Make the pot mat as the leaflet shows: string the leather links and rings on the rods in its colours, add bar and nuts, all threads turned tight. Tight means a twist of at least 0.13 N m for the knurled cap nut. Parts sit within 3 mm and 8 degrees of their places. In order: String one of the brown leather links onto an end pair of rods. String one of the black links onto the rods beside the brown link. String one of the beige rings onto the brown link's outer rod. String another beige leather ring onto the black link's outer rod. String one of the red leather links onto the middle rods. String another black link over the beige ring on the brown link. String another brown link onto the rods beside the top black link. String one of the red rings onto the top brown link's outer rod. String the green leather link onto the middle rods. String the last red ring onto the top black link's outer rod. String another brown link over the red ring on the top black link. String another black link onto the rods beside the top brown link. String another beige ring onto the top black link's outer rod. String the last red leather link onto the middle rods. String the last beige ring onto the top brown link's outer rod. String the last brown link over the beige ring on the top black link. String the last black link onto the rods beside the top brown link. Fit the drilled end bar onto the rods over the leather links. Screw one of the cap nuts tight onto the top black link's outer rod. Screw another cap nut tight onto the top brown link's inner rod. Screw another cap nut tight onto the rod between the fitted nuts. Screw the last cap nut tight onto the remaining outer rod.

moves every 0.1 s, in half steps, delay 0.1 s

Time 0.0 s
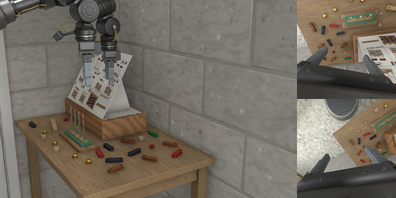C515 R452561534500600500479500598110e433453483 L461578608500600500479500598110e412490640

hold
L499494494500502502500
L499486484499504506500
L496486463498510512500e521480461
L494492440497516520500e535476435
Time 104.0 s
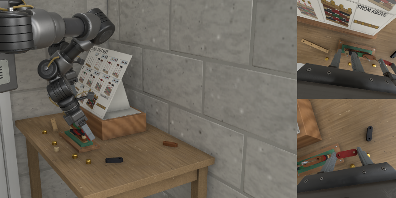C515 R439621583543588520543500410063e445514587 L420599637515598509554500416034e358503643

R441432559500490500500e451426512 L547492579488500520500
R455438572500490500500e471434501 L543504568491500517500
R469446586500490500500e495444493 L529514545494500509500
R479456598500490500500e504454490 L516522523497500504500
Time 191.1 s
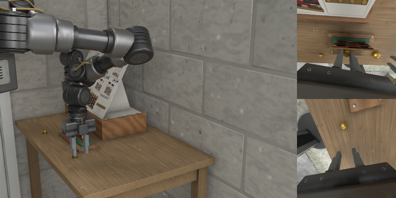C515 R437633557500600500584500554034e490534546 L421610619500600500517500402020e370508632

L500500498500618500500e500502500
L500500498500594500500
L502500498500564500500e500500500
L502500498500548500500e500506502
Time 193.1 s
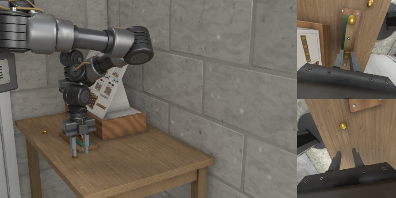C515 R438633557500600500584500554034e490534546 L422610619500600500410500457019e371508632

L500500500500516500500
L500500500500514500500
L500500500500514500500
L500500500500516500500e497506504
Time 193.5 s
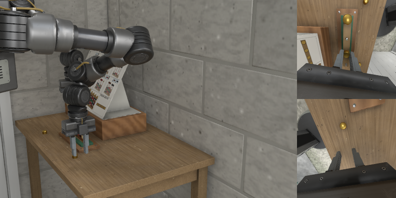C515 R438633557500600500584500554034e490534546 L422610619500600500406500467019e371507631

L500500500500516500500
L500500500500516500500e497512506
L500500500500516500500
L500500500500516500500
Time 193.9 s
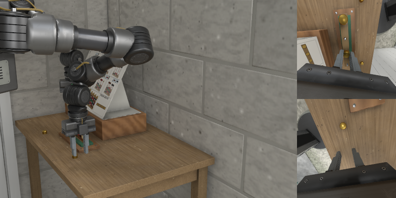C515 R438633557500600500584500554034e490534546 L422610619500600501403500477019e370509632

L500500500500516500500
L500500500500498500500
hold
hold
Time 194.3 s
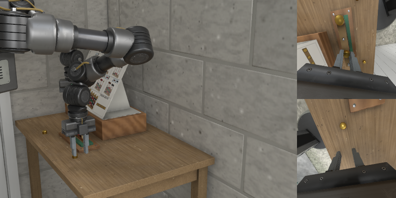C515 R438633557500600500584500554034e490534546 L422610619500600500402500481019e370509632

hold
hold
L500500500500526500500
L500500500500552500500
L500500500500558500500
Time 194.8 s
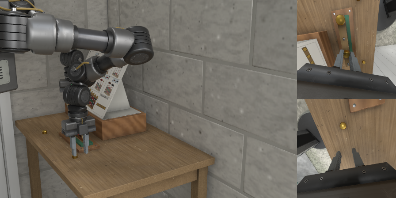C515 R438633557500600500584500554034e490534546 L422610619500600500401500486019e371508632

L500500500500546498512
L500500500500526498500
L500500500500510500500
hold
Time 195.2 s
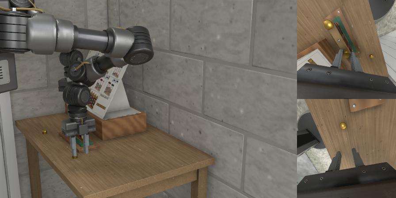C515 R438633557500600500584500554034e490534546 L422610619501600501402501518031e371506631

hold
hold
L498496500
L496482499
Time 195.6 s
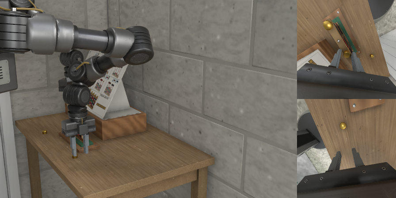C515 R438633557500600500584500554034e490534546 L422610619500600501402500518031e371506631

L492468501500496500500
L486466502496472499500
R498498502 L477472502492444501503
R497490508 L471484503490426500500
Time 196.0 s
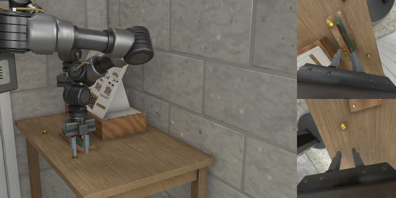C515 R438633557500600500584500554034e490534546 L419604619501600498400501499031e367502634

R491482517 L469492503490420498500
R479480539 L467500502490418496500
R467484561 L467504502490418496500
R463494573 L467508504491416494500
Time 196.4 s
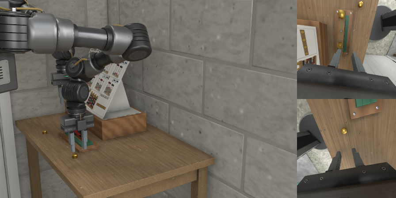C515 R434629564500600500584500554034e486531553 L413604620505600493416500445034e357506644

R467506563 L466512506493418495500
R479518541 L469516505495418495500
R491522517 L471518503495418493500
R500516502 L471522505497416491500
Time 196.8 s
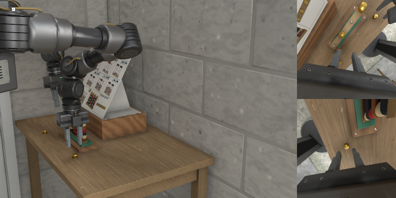C515 R429632574500600499584500554034e481532560 L407606621513599494454500411034e350511650

Re500506498 L468524507497416491500e468530521
L468528509499418492500
L469530515499418492500
L466532521502418490500
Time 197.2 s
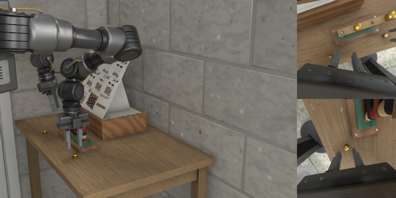C515 R429633573500600500584500554034e480534560 L400612623521598504517500401034e342520655

R500500500 L463530526504416489500
L458526531506418489500
L452518541510420490500
L445508551514420488500e511484496
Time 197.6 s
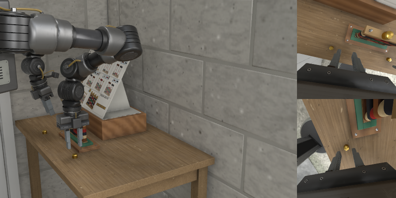C515 R429633574500600500584500554034e480534560 L391617629522596520568500427034e339526656

L437500558516422487500e522454492
L432496564520430489500e528452489
L430498563520442491500e524464490
L447508550515458494500e522478488
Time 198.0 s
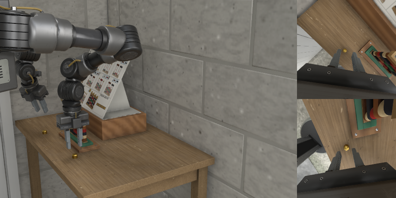C515 R429633573500600500584500554034e480534560 L380617640515591539593500464034e342519655

L466514531509474497500e520492491
L486512512
hold
hold
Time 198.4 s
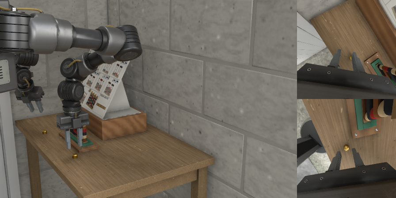C515 R429633574500600500584500554034e480534560 L374619646511588546598499479034e344517653

hold
R498516500
R500532500
R500542498
R500540498 L500500500
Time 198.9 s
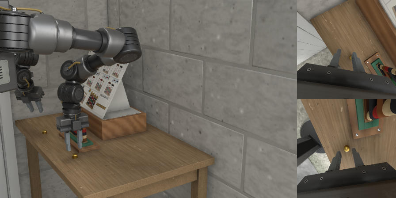C515 R429637574500600500584500554034e480538560 L374619645511588546598499479034e345517653

R500532500e496518499
R500520500500500500475
R500508502
hold
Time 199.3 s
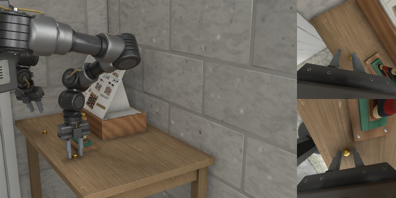C515 R429643573500600499584500554027e479541560 L374619645511588546598499479034e345517653

hold
R500498500
R500484500500498500500
R499466504500492500500
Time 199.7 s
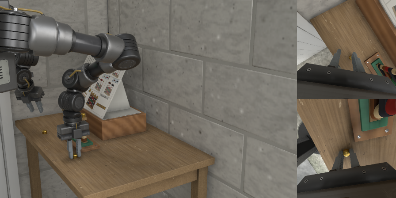C515 R429643573500600499584500554020e479540560 L374619645510588546598499479034e345517653

R495444515500474500500
R491430529500452500500
R486430544500436500500
R482438556500428500500
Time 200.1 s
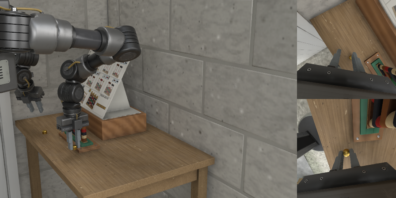C515 R428631577500600500569500572020e478529564 L374619645510588546598499479034e345517653

R480448557500426500500
R478452557500424500500
R476456555500424500500e461450536
R477456553500424500500
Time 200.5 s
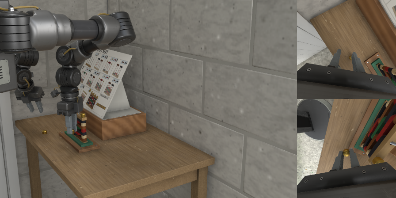C515 R424620589500600500523500597020e471519571 L374619646510588546598499479034e345517653

R483454552500426500500
R493450552500424500500
R509450552500426500500
R521452552500428500500
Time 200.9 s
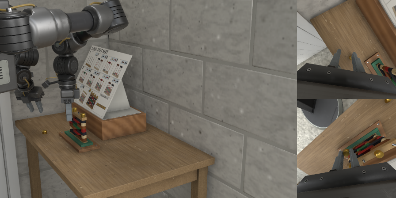C515 R421611600500600500471500596020e466509574 L374619646511588546598499479034e345517653

R528464549500436500500
R531480542500448500500
R524500528500468500500
R514514515500484500500
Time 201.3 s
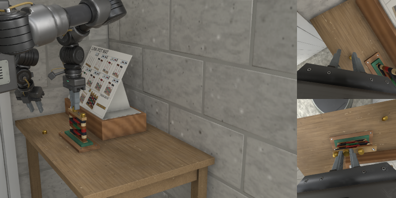C515 R426605609500600500435500576020e466504574 L374619645511588546598499479034e345517653

L500500500
R500504500502498500500
hold
R500500498
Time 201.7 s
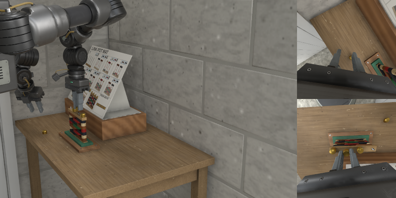C515 R427607610500600500431500573020e466505574 L374619646510588546598499479034e344517653

hold
hold
R500504500
R500508500
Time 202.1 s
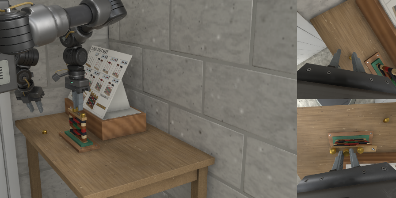C515 R427607610500600500431500573020e466506574 L374619646510588546598499479034e344517653

R500516500
R500520500
R500514500
R500506500
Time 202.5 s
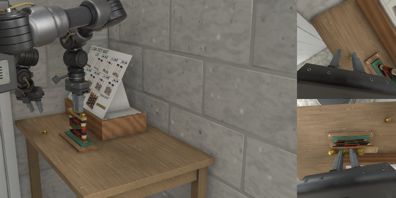C515 R427610610500600500431500573020e466508575 L374619646510588546598499479034e344517653

hold
hold
R500502500498546500500
R500500500498592500500
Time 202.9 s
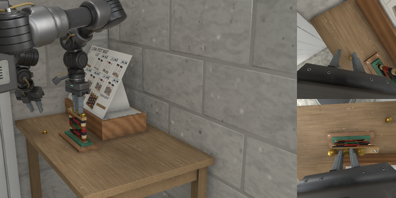C515 R427610610500600500433500574020e466509575 L374619645511588546598499479034e344517653

R500500500500616500500e507520497
R500500500500618500500
R498500500500618500500
R498500500500618500500
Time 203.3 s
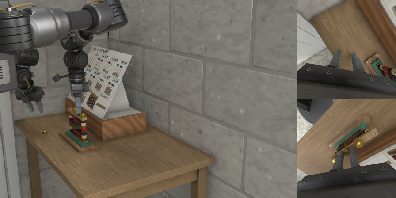C515 R428610610500600500506500600020e467513574 L374619646510588546598499479034e344517653

R500500500500618500500
R500502500500618500500
R500500500500618500500e502502498
R498500500500618498500e495494503
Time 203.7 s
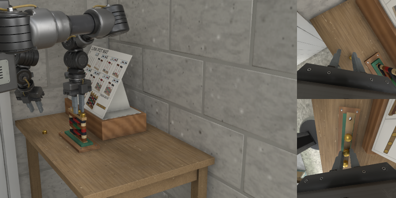C515 R428610610500600500578501563020e469517573 L374619646510588546598499479034e344517653

R498502500500616498500e500498502
R500502500500616498500e500494502
R500502500500618500500
R500502500500620500500e500498500
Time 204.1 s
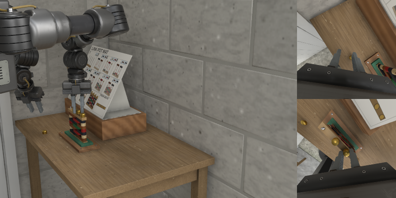C515 R427610610500600500599500486020e469516573 L374619646511588546598499479034e344517653

R500502500500618498500e500500502
R500502500500618500500
R500502500500618500500e500502500
R500502500500618500500e498496502
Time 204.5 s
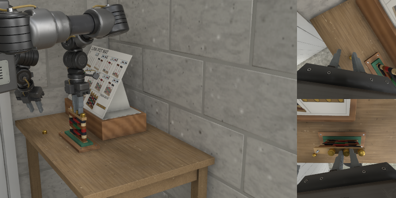C515 R427610610500600500556500417020e469517573 L374619646511588546598499479034e344517653

R500502500500618500500
R500502500500618500500e500500500
R502502500500618500500e498496502 Le502498500
R502502498500618500500e498500502 Le500502500
